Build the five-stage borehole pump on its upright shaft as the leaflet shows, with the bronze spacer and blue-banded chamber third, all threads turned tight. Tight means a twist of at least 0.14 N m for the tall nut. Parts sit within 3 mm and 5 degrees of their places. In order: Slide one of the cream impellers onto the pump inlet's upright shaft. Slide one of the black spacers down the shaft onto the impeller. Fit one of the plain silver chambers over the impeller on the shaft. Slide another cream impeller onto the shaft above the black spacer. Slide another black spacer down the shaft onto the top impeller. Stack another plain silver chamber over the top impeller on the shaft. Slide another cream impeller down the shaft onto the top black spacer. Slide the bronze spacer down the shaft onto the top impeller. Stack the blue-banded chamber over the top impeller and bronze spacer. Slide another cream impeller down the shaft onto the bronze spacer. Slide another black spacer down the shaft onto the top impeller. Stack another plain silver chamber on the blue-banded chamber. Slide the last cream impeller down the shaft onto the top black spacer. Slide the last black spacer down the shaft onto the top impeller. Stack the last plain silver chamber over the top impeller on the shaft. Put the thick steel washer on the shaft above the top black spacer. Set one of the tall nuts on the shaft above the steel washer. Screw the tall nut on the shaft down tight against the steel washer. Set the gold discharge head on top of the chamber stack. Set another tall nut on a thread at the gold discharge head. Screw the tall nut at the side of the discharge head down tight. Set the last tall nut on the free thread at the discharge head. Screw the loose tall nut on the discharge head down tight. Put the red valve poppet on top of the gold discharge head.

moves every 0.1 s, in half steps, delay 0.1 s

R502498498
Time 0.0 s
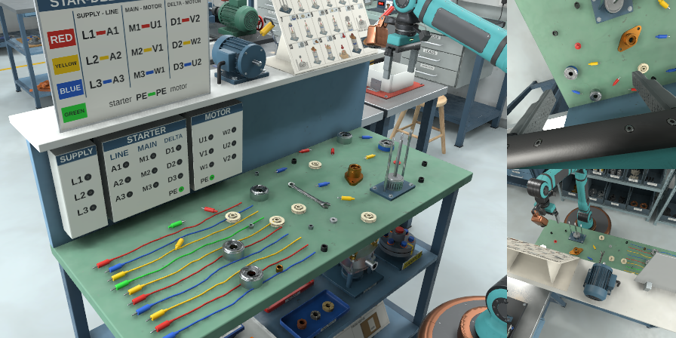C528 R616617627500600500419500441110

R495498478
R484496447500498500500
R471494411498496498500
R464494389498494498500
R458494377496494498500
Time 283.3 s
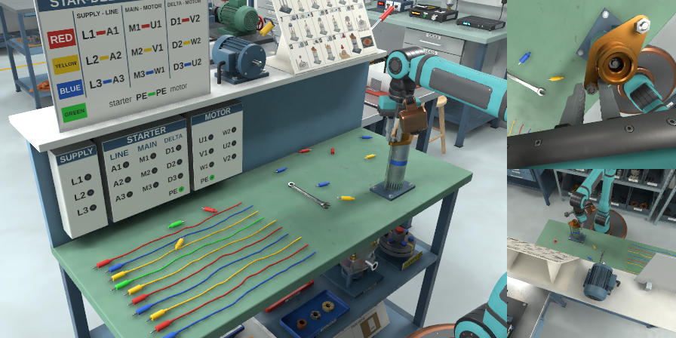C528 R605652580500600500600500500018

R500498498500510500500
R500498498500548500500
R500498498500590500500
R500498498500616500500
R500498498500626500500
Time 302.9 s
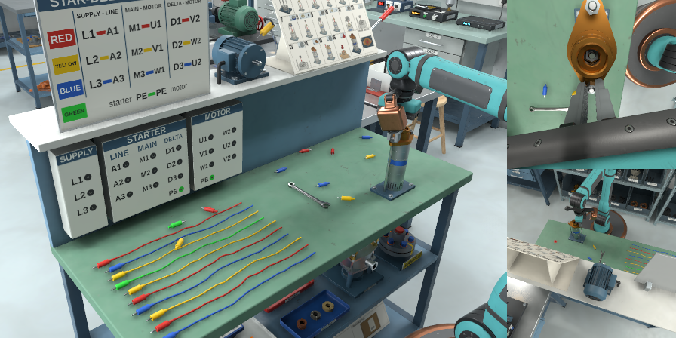C528 R605652580500600500574500433012

R500498498500626500500
R498498498502628500500
R498498498502628500500
R498496500502626502500
R498496500502626502500
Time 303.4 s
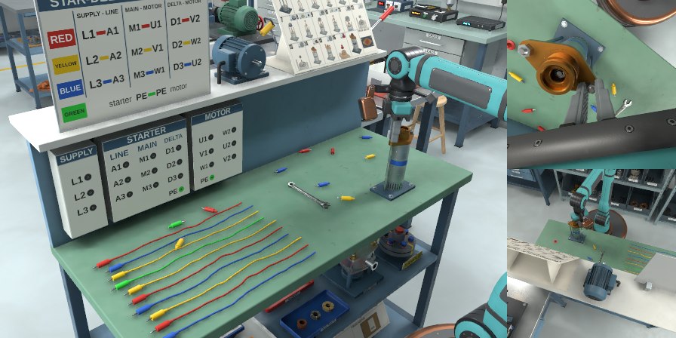C528 R606652580501600500483500401012

R498496500502626502500
R498496500502628502500
R500496500502628502500
R500496500502628500500
R500496500502626500500
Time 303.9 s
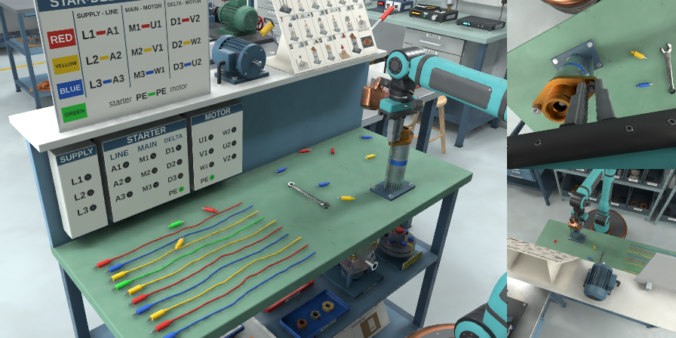C528 R605652580500600499408500462012

R500496500502626500500
R500496500502626500500
R500496500502628500500
R500496500502628500500
R500496500502628500500
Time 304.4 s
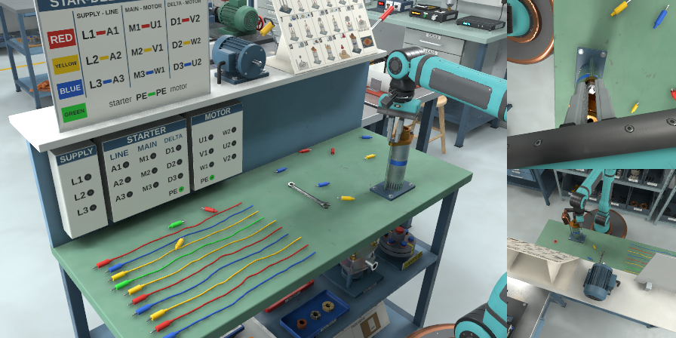C528 R605652580500600500418500557012

R500496500500626500500
R500496500500626500500
R502496500500628500500
R502496500500628500500
R502496500500622500500
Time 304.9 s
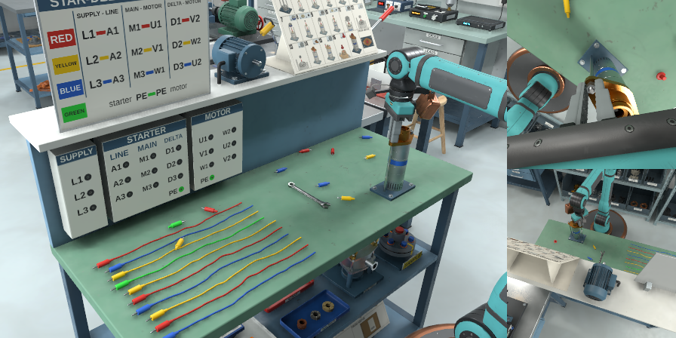C528 R605652580500600500503500600012

R502496500500584500500
R502496498500542500500
hold
hold
hold
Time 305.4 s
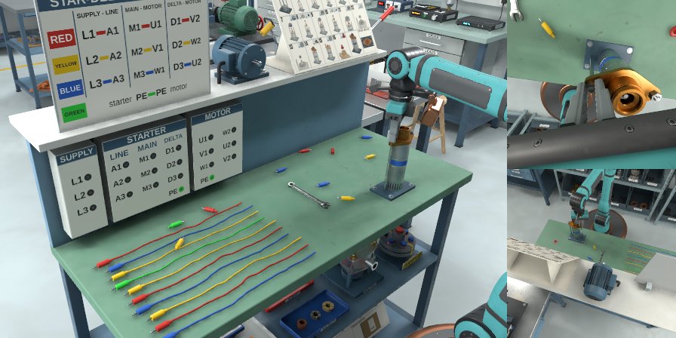C528 R605652580500600500548500588012

hold
R502496498502500500510
R502496498502494500508
R500496498500462500500
R500498500500426500500
R500498500500400500500
R502498498500392500500
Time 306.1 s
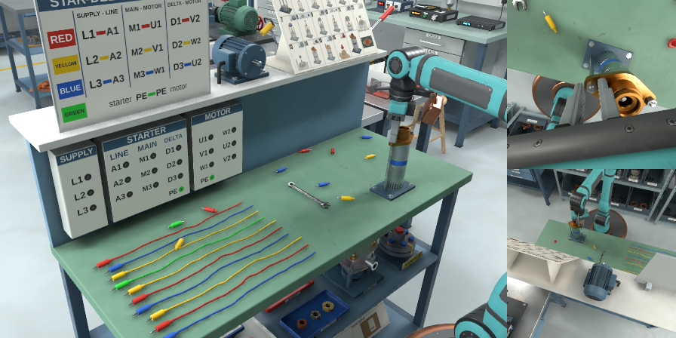C528 R605652580500600500529500596020

R502498498500390500500
R500498498500398500500
R500498498502430500500
R500498498502466500487
R502498498
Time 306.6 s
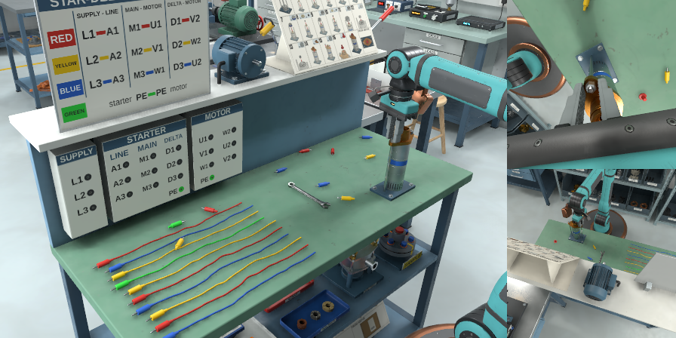C528 R605652580500600500452500588020

R502498498500504500500
R502498500500520500500
R500498500500532500500
R500498500500528500500
hold
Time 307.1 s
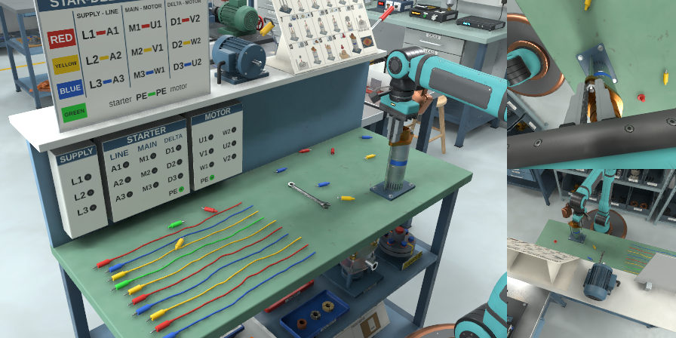C528 R605652580500600500456500590012

hold
hold
R500498500502528500500
R500498500502552500500
R500498500502570500500
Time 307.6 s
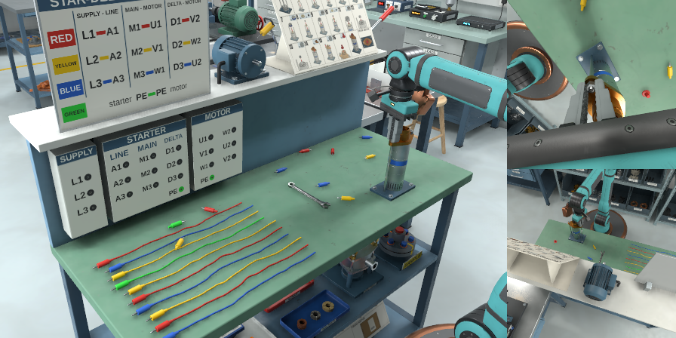C528 R605652580500600500464500593012

R500498500500570502500
R502498500500550502500
hold
hold
hold
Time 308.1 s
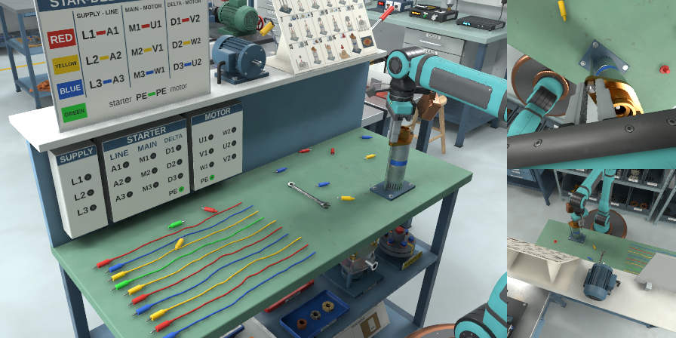C528 R605652580500600500504500600014

R502498500500502500510
R500498500500502500506
hold
hold
R502494496
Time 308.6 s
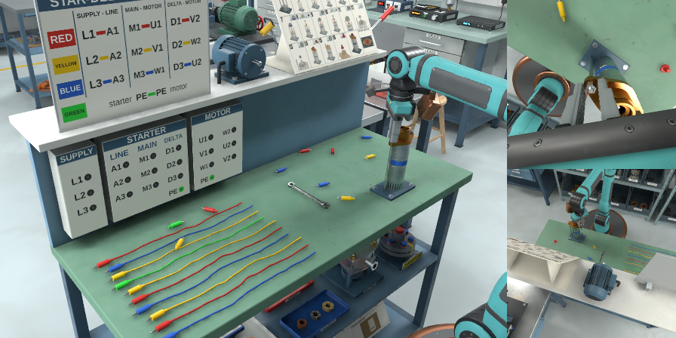C528 R605652580500600500505500600020

R502474496
R502450498
R502432500
R506430502500498500500
R527448519500484500500
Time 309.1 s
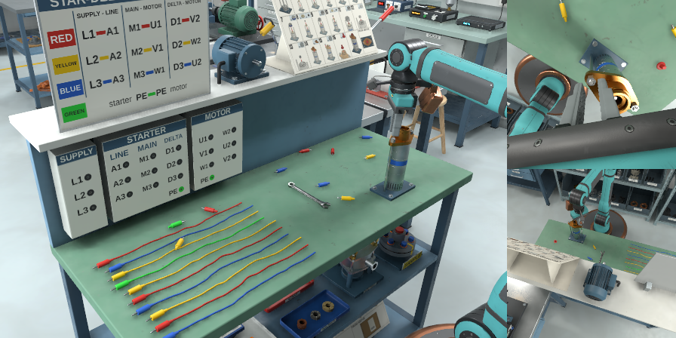C528 R605645580500600500505500600020

R551472538500466500500
R568490554500454500500
R572498558500450500500
R566506554502454498500
R555516544502462498500
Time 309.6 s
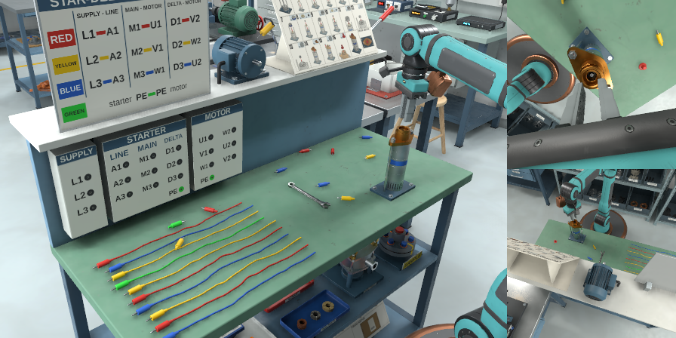C528 R616638589499600499480500598020

R535532525502478498500
R518544511
R506546500
R502542498
R500536498500500500500
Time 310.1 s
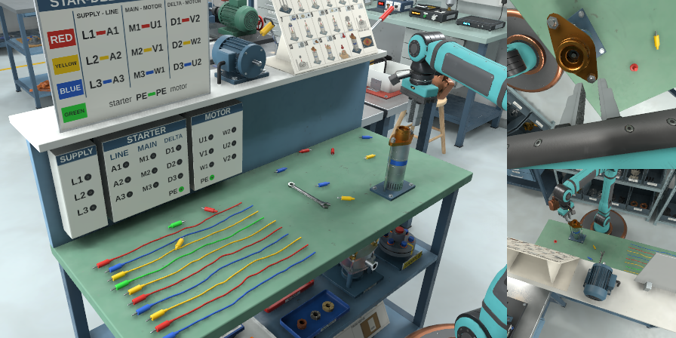C528 R623645595500600500464500593020

R500530498
R500518498
R500508498500500500488
hold
hold
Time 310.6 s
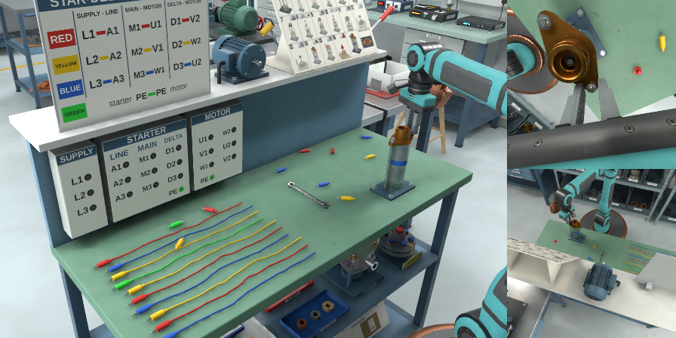C528 R623652595500600500464500593015

hold
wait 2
R500498498502536500500
R500498498502574500500
R500498498500600500500
R502498498500600500500
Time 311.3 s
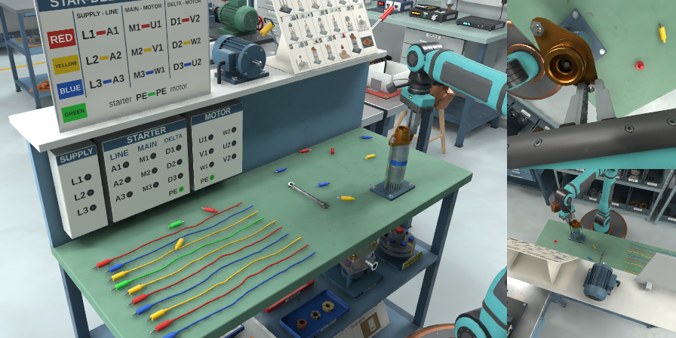C528 R623652595500600500482500598012

R502498498500570500500
hold
hold
hold
hold
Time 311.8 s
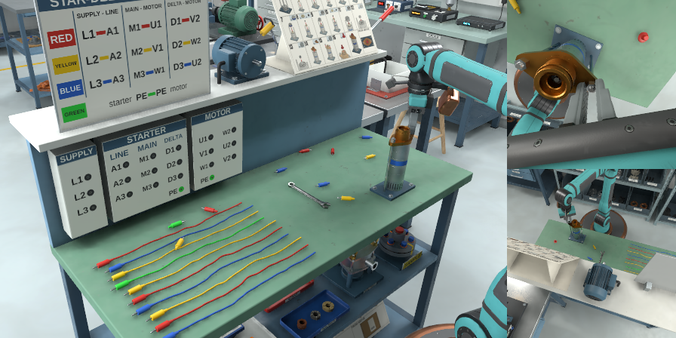C528 R623652595500600500528500596013

R500498498500502500510
R500498498500502500507
hold
hold
R502482498
R502456498
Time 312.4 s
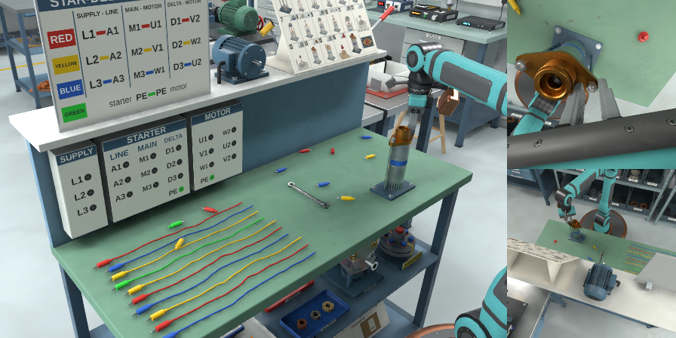C528 R623652595500600500529500596020

R502442504500504502500
R502448514502508506500
R505486534504518512503
R510536558507528520500
R513578576511536526500
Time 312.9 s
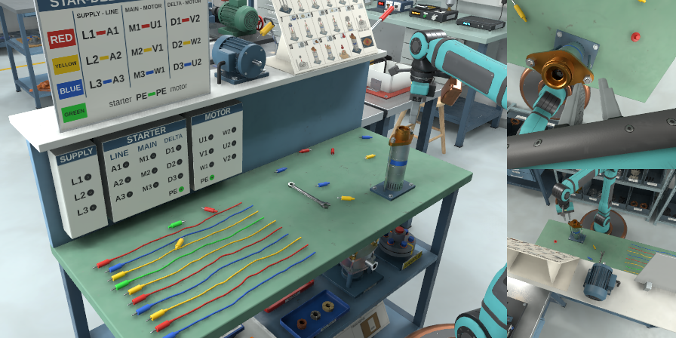C528 R623643598497600501533500594023

R515596585515540529500
R515600587517542527500
R515600589519542525500
R515600589519542523504
R517598585521540523500
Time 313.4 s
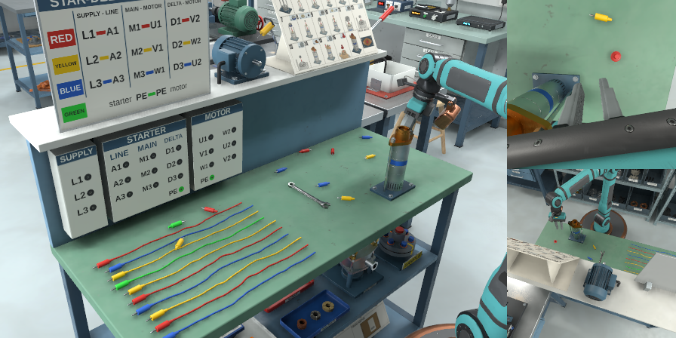C528 R626663617479597515560500580023

R516592569519534519500
R510580546514524512500
R505558522508512504500
R502530508
R502508500502502500500
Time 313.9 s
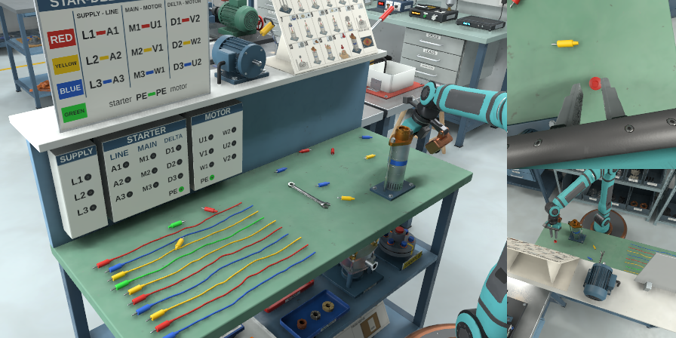C528 R629683631473591531577501564027

R500500498
hold
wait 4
R500496496
hold
hold
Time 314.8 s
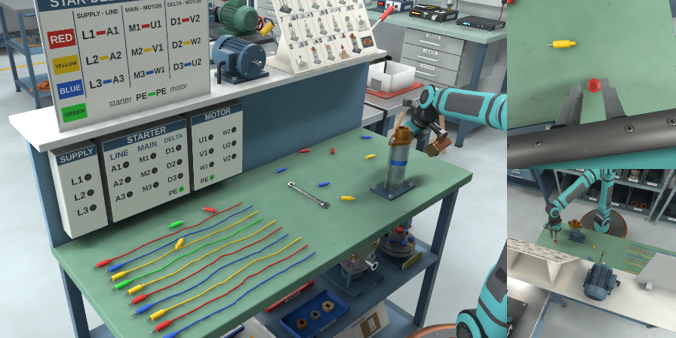C528 R629685631473591532577500564027

R500498498
hold
R500502498
R498516500
R496532500
R496536502502498500500
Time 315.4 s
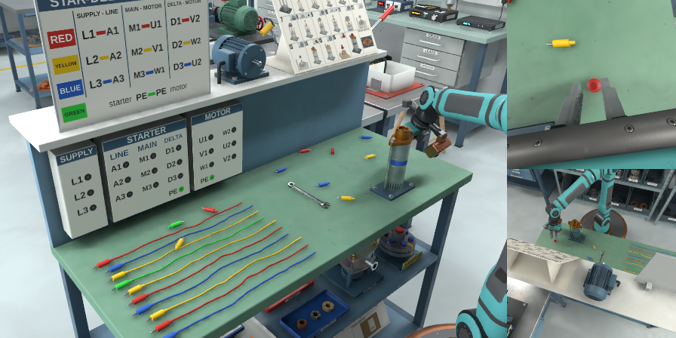C528 R629686631473591532577500564027

R498532500
R500524498
R500520498
R500512498
hold
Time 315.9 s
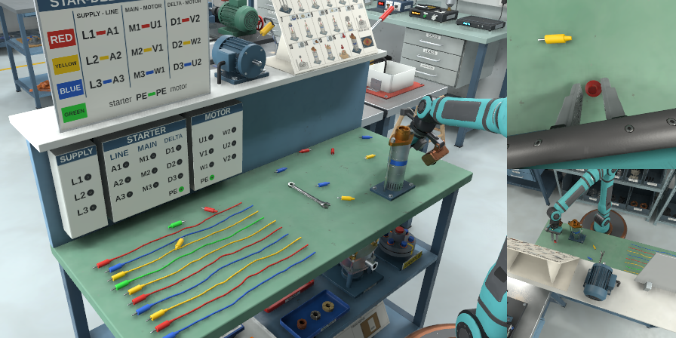C528 R629694632473590533577500564027

hold
hold
R500496498500500500480
hold
hold
hold
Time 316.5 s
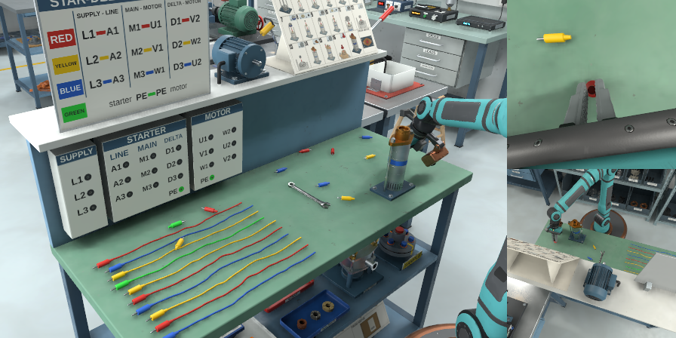C528 R629694632473590533577500564011

hold
R500498498500500500496
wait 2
R500464498500500500504
R500428498
R500392498
R500380496
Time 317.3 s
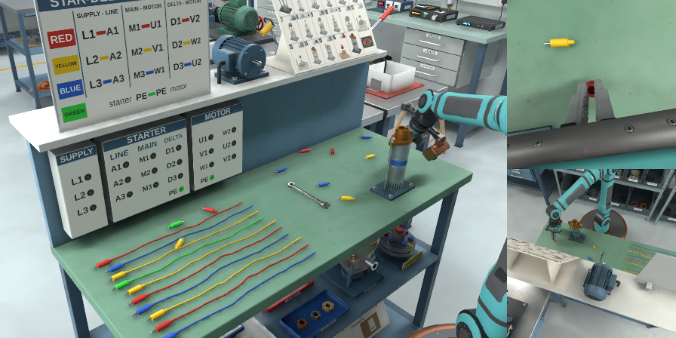C528 R629686632473591533577500564011

R496374486
R491376468
R480386443
R473400421
R469412407
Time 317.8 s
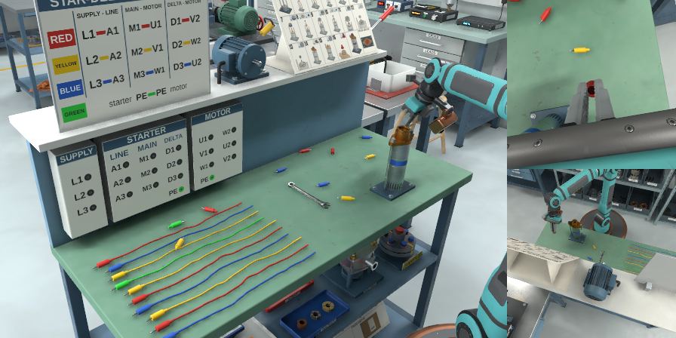C528 R626660625473591533577500564011

R467416401
R467418401
R467420399
R465430397
R465444399
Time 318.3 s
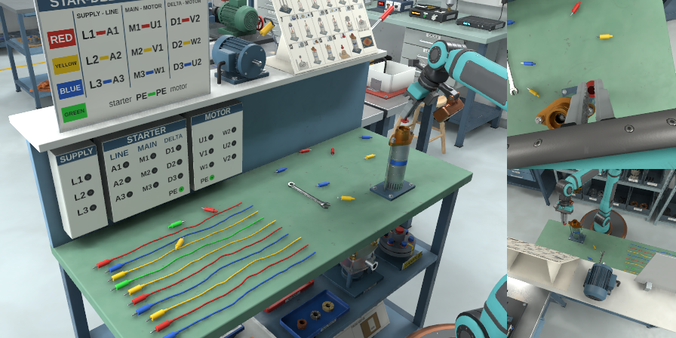C528 R619641603473591533577499564011

R473474415
R480502437
R489514466
R495510484
hold
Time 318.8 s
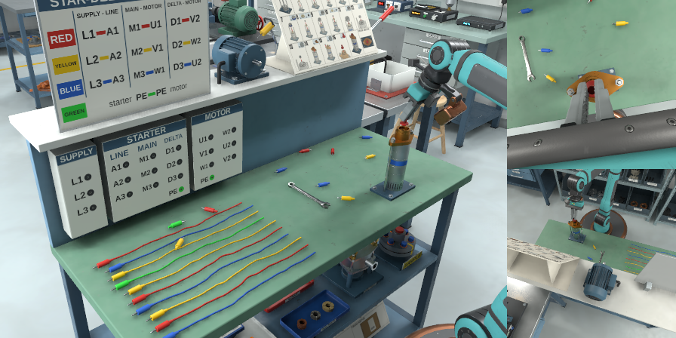C528 R613638588473590533577500564011

hold
hold
R502500500
R502502500
R502510500
R502516498
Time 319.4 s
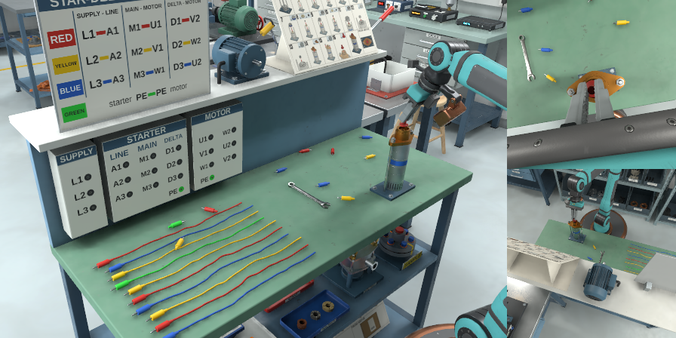C528 R613639588473591533577500564011

R502522498
R502522498
R502514498
hold
hold
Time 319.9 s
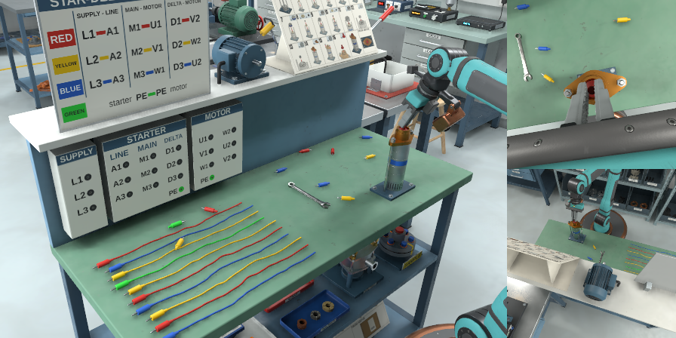C528 R613643588473591533577500564011

hold
R500500498500500500510
R500500498500500500505
hold
R502498498
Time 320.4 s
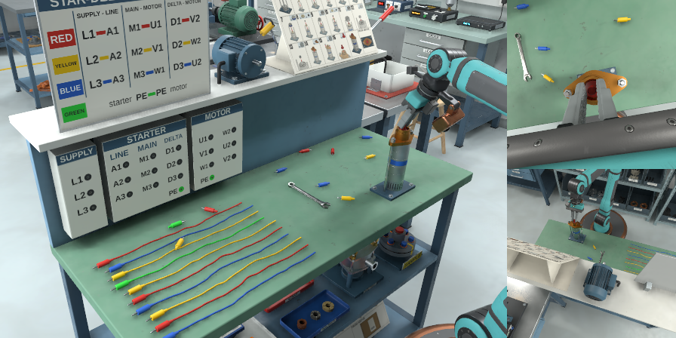C528 R613643588473591533577500564016

R504486496500500500504
R506464492
R517446479500500500523
R533440459
R550444442500500500526
R558446430
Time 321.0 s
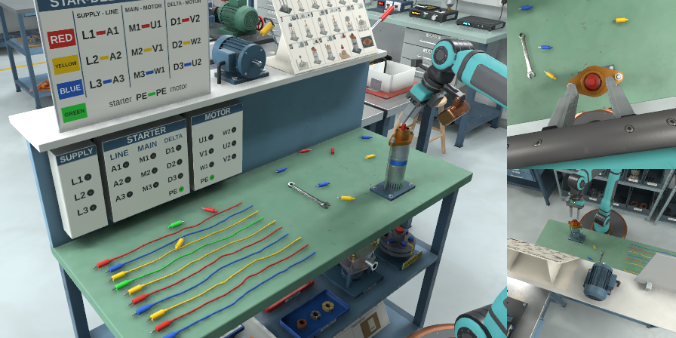C528 R616636585473591532577500564041

R556454432500500500518
R548462442
R533474459
hold
R506494494
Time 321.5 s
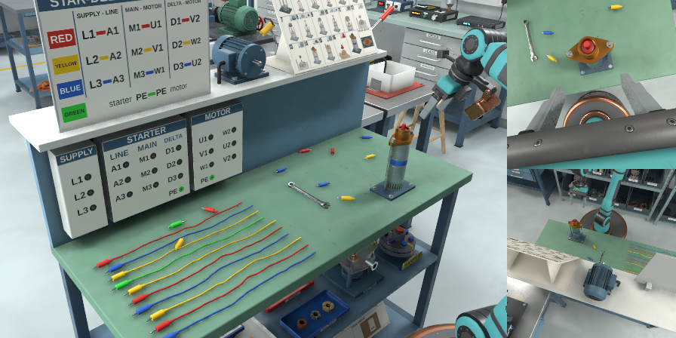C528 R627626572473590533577500564080

R502498500
hold
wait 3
R502500502
hold
hold
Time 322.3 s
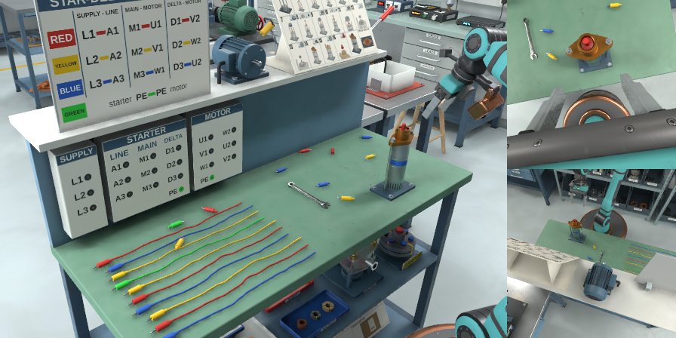C528 R628626571473591532577500564080

R502498498
R502498498
hold
hold
hold
hold
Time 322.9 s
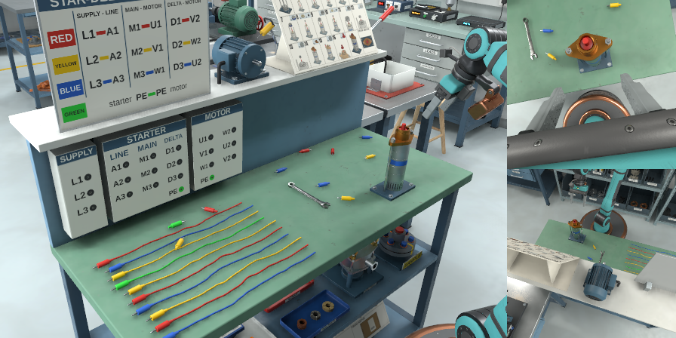C528 R628626571473591532577500564080

hold
hold
hold
hold
hold
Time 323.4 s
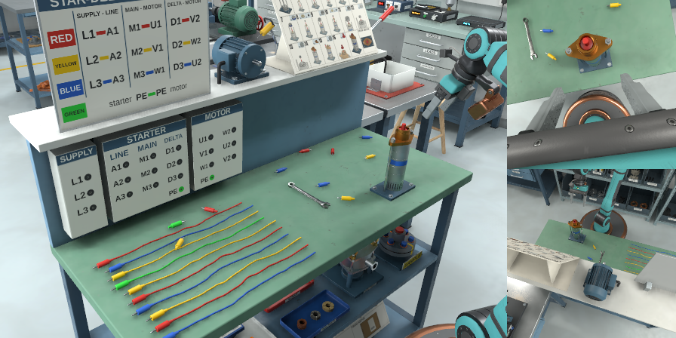C528 R628626571473591532577500564080

done
